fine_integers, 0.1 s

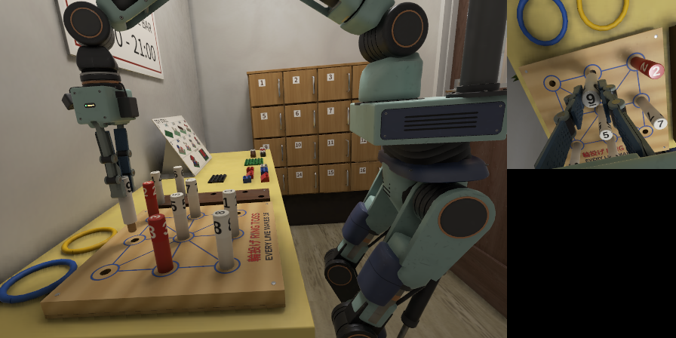R 589 266 126, 1 1 -100, 17 -99 0, 25. Base. Camera 232 685 255, 20 -95 -24, -98 -19 -8
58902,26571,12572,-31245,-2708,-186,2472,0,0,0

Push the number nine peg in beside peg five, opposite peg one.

58919,26430,11772,-31247,-2710,-176,74,-9,-13,0
